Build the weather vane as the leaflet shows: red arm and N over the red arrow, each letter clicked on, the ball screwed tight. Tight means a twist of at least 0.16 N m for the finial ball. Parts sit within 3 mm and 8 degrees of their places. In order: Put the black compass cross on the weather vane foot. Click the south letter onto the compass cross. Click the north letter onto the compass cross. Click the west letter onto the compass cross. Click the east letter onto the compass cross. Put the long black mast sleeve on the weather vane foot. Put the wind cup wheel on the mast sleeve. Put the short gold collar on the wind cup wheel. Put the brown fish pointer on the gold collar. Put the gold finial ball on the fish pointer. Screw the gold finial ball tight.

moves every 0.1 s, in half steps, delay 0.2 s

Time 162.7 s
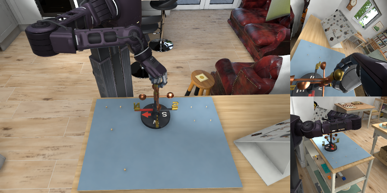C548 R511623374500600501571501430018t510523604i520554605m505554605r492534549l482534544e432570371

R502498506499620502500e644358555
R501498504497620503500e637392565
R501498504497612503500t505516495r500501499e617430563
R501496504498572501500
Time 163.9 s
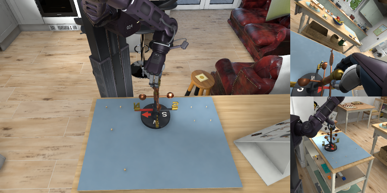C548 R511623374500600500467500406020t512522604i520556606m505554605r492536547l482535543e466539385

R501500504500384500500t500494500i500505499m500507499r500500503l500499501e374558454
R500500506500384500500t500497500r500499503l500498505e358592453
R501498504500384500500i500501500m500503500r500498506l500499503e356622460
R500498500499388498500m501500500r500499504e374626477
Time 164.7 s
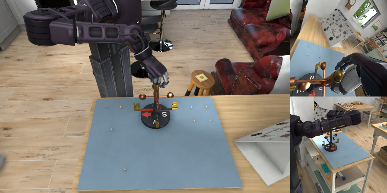C548 R511623374500600500592500460032t512517604i520561605m506562605r492534553l482533547e423571374

R502500501502400499500l501500501e518518490
R502498501502396499500r500500501l501500501
R501500502500390500500l500500501
R503500503499386498500l500500501
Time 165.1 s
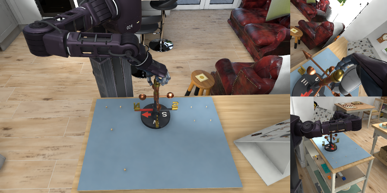C548 R511623374499600500592501539031t512517604i520561605m506561605r492534555l482533548e426575372

R503500503499382498500l500500501e589490484
R503498503500398500500l500500501
R501498504500436500500
hold
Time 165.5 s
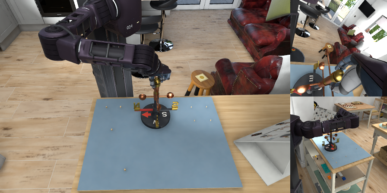C548 R511623374501600500539500592031t512517604i520561605m506561605r492534555l482533549e442574369

hold
hold
R501498502
hold
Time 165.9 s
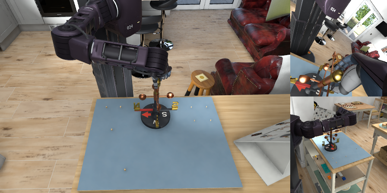C548 R511623374501600500529500596031t512517604i520561605m506561605r492534555l482533550e444574368

Rt501504500i500495500m500496500
hold
Ri500495500m500496500
Rt500498500i500495500m500496500
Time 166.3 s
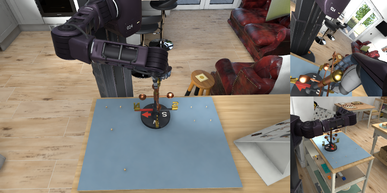C548 R511623374500600500529500596028t512519604i520559605m506560605r492534555l482533550e444574368

Ri500495500m500496500
Ri500495500m500496500
Ri500500499m500496500
Ri500501499m500495500
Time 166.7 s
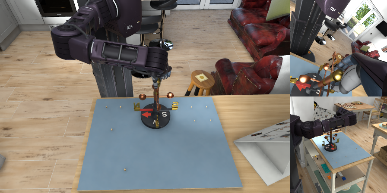C548 R511623375500600500529500596023t512518604i520554606m506554605r492534555l482533550e444574368

Rt500501500i500497499m499500500
Rt501509499i499493499m499497498r500500499
Rt502516497i499489498m499493497r500500497l501500498
Rt502516496m500492497
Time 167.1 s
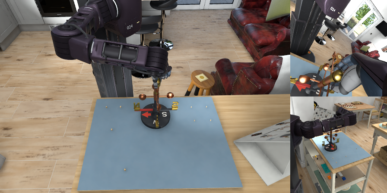C548 R511623375500600500529500596022t512519604i520553605m505553605r492534555l482533550e444574368

R499500502500514500500i498489497e488494502
R499500502500554500500t502516496i498489496m500493497r500500498l500500498
R499500502498594501500r500500498
R498500501500614500500t502517495r500500498l500500498e409504517
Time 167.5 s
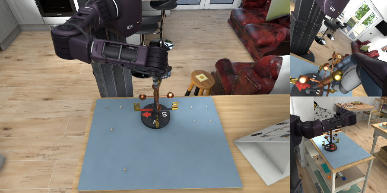C548 R511623374500600500543500590019t512521604i521552606m505552605r492534552l482533547e441574369

R498500501500616500500t503517495r500500498l500501498
R499500502499610498500
R499500504499606498500t505515496i497488496m499491496r499500498l500501498
R499500504501602498500
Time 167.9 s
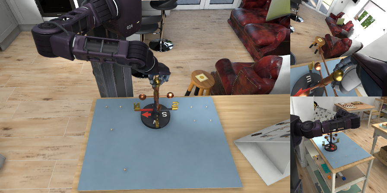C548 R511623374499600499594501533018t510522604i521552605m505553605r492534550l482534545e425574372

R499500504502598499500
R497500505500602500500r500501499l500501499e511502495
R500500506498610501500
R500500506500616500500e571468485
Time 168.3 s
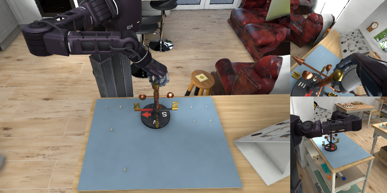C548 R511623374499600501596501472018t511522604i520553606m504553605r491534548l482534544e423574373

R500500508500618500500e598428492
R501500510500618500500m500492497r500501499e624380515
R500500508498618501500e640356543
R500498506497620503500t506516496r500501499e642370564
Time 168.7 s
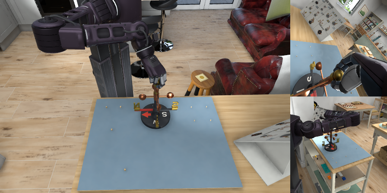C548 R511623374500600501546501411018t511522604i520553606m504553605r492535548l482535543e441561372

R500498506497620503500e633408569
R500498506499594502500e595448553
R502498506500550500500
R502498506500516500500
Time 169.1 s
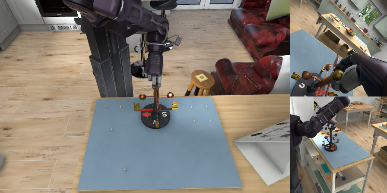C548 R511623374500600500467500406018t512522604i520553606m504553605r492536547l482535543e466541384

hold
hold
R504500505500496500500t503512497i498490497m500495498e502494506
R504500505500488500500t501504499i499496499m500498499e497492505
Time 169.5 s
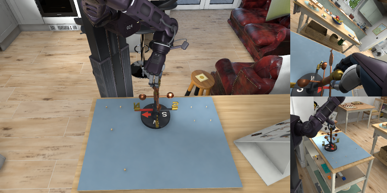C548 R511623374500600500455500411018t513522604i520553606m504552605r492536547l482535543e468540385

R504500505500454500500t500499500i500501500m500501500
R504500505500416500500t500497500i500503500m500503500e432510476
R502500506500396500500t500495500i500504500m500505500e401528463
R501500504500392500500t500494500i500507499m501507500r500500503l500498502e385548459
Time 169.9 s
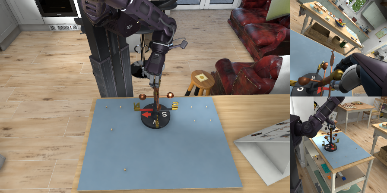C548 R511623374500600500474500403021t513521604i520555606m504554605r492536547l482535543e462540383

R501500504500392500500t500498500m501506499r500499503l500499502e372578455
R501500504500392500500i500503499m501504500r500498506l500498504e364610457
R499500504500392500500m500501500r500499504e372628470
R498500501500394500500r500500503e396618487
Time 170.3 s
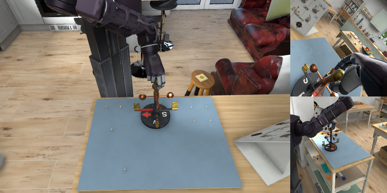C548 R512623375499600500557500418033t513517604i520562605m505562605r492535550l481534545e438555375

R500500500499398498500i500499500m500499500r500500502l501500501e425588500
R502500501501400498500l501500501
R502498501502402499500r500500502e481538499
R502498501500402500500l500500501
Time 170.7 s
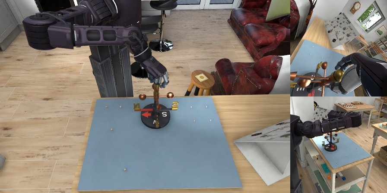C548 R511624375499600500597500477032t513517604i520561605m505562605r492534554l482533548e422572374

R501500502500398500500r500500501l500500502
R502500501500396500500
R502500501502392499500
R503500503502390499500
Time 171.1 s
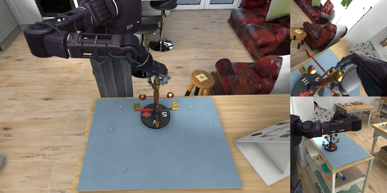C548 R511623374499600499590501545031t513517604i520561605m505561605r492534555l482533549e427575372

R501498504500400500500e573496486
R501498504500420500500
R502500506500430500500e565466499
R501500504500444500500e561438509
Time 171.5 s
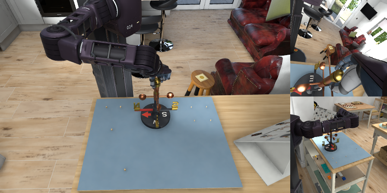C548 R511623374500600500546500589031t513517604i520561605m505561605r492534555l482533550e441575369

R501498502498470501500
R498498501498490501500
hold
hold
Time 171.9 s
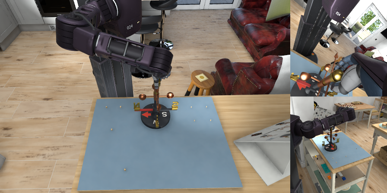C548 R511623375500600500516500599031t513517604i520561605m505561605r492534555l482533550e449567370

hold
hold
Rt500504500i500496500m500495500
hold
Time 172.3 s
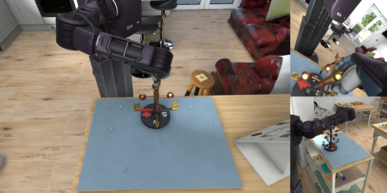C548 R511623374500600500516500599031t513517604i520561605m505561605r492534555l482533550e449567370

Rt500504500i500496500m500495500
Rt500503500i500496500m500495500
Rt500504500i500496500m500495500
Rt500498500i500496500m500498500
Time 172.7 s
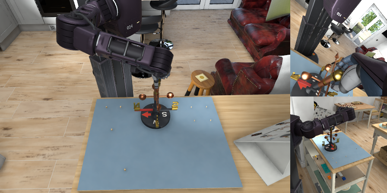C548 R511623374500600500516500599023t513521604i520557605m505556605r492534555l482533550e449567370

Rt500506499m500497499
Rt501517495i498493498m500493497r500500498l500500498
Rt503527490i498489496m499489494
Rm499489495r500500498l501500498
R499498504500514500500t503526491i498487496m500487495r500500498l501501498
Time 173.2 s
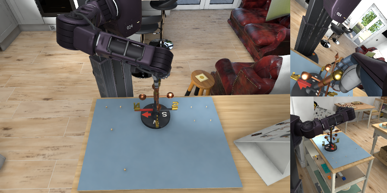C548 R511623374500600500516500599018t513523604i520555605m505554605r492534553l482533548e449567370

R499498504500552500500t503525491i498486495r500500498
R499498504498584501500m500488495r500500498l500500498e421518503
R497500505500600500500i498487496r500500498l500500498e407534505
R499500504500604500500
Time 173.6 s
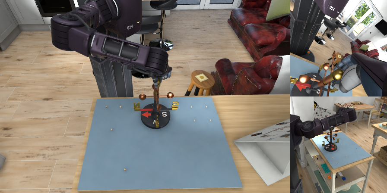C548 R511623374500600499554501584018t511523604i521554605m505553605r492534551l482534546e441569370

R499500504500604500500i497488496r500500498l500500498
R499498504499602498500e432522516
R499498504499600498500t506526490r500500498l500501498
R499500504500598500500
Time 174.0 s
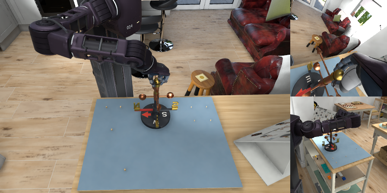C548 R511624374499600499593501536018t510523604i520554605m505553605r492534549l482534544e425573372

R501500504500600500500
R500498506500604500500t507525490r500501499
R500498506499602498500
R502498506499600498500
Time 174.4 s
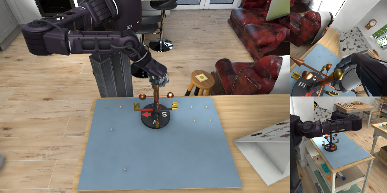C548 R511623374499600500594501467018t511524604i520554605m505554605r492534548l482535543e423573373

R502498506500590500500
R502498506498578501500i498486495r499501499e569462492
R502498506498566501500e565450499
R502498506498556501500e564436510
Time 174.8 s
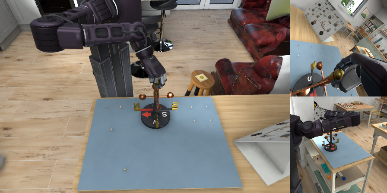C548 R511624374500600500556500417018t511524604i520554605m505554605r492535547l482535543e434568371

R501498504501550502500e559434516
R501498502501542502500t511524491m499485494e554440519
R501498502498536501500e543452518
R499498502498526501500
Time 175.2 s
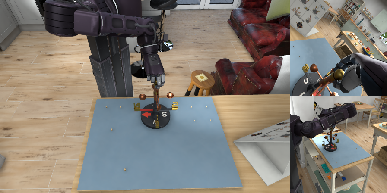C548 R511624374500600500525500403017t507525603i521553605m505555605r491536547l482535543e446555374

R499498502500516500500t514525490m500485493e517484507
hold
hold
R501498504
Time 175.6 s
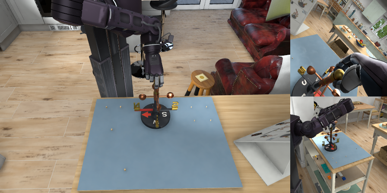C548 R511624374501600500513500401017t508524603i521553605m505554605r491536547l482535543e450551375

Rt515525490i496487495
R501498504499504502500
R501500504499508502500
R501500504500516500500t516526489e519486509
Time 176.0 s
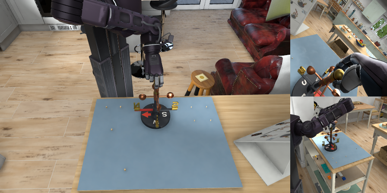C548 R511624374500600500513500401017t508524604i520553605m505554605r491536547l482535543e451551375

R501500504500524500500e525478513
R501500504500526500500e527478515
R501500504500522500500
R501500504500514500500
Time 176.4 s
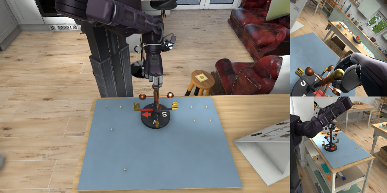C548 R511624374500600500500500400017t509524604i520554605m505554605r491536547l482535543e455548378

hold
hold
Rt512517495i498491497m500490496e504490507
R503500503500500500500t503504499i500498499m500498499
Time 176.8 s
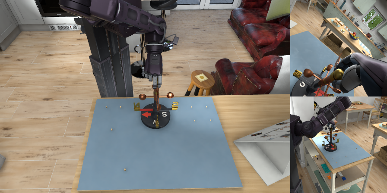C548 R511624374500600499495499400017t509524604i520554605m505554605r491536547l482535543e457547378

R503498503500502500500t500498500i500501500m500501500e505484509
R501494504t500496500i500503500m500503500e506480513
R501480504t502493500i500506500m500506500r500500501l500500501e502468520
R502462506500502500500t504487500i500514500m500513499r500500503l500500502e494460527
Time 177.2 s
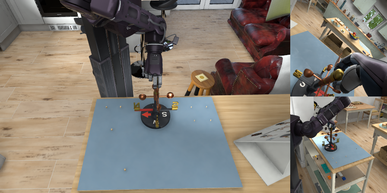C548 R511623374500600500494500400023t508521604i520557605m505557606r491536547l482535543e458544380

R501440510t504490500i500511500m500511499r500499503l500499502e482458530
R500428521t503494501i499506500m500506500r500498505l500498505e476460530
R503428543r500500503l500499502e488450543
R505438565r500500503l500500502e505442557
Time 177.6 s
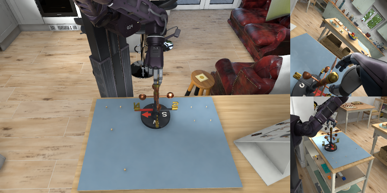C548 R511611377501600500493500400045t512510604i520568605m505568605r491534551l482533546e455535386

R508448581r500500503l501500501e511448557
R506456582r500500502e512460548
R504468563r500500502l500500501e508472535
R503480543r500500501l500500501
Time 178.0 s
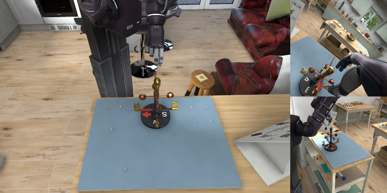C548 R512601392500600499493499400045t512510605i519567605m505568605r491534554l482533548e457525397

R503490522l500500501
Rl500500501
hold
Rl501500501
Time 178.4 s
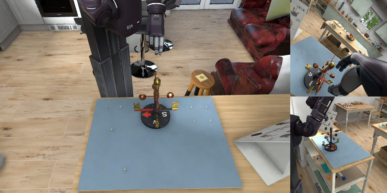C548 R513599396500600500493500400045t512510605i519567605m505568605r491534555l482533549e458523401

Rl501500501
hold
hold
hold
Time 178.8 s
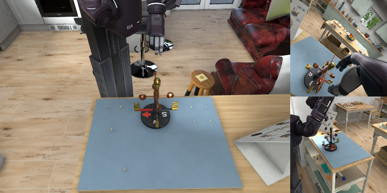C548 R513599396500600500493500400045t512510605i519567605m505568605r491534555l482533550e458523401

hold
hold
hold
hold
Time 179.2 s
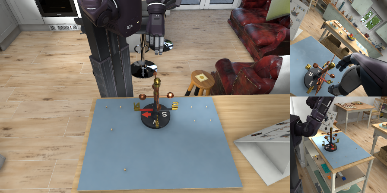C548 R513599396500600500493500400045t512510605i519567605m505568605r491534555l482533550e458523400

done
